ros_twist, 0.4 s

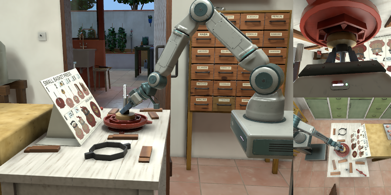R 658 -166 83, 71 -21 -68, 27 96 -1, 37. Base. Camera 426 1273 456, 9 -97 -21, -100 -9 0

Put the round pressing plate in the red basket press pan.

twist: {linear: {x: 0.000, y: -0.001, z: -0.033}, angular: {x: 0.00, y: 0.00, z: 0.00}}
gripper: {position: 0.026}
cmd_vel: {linear: {x: 0.000, y: 0.000}, angular: {z: 0.000}}
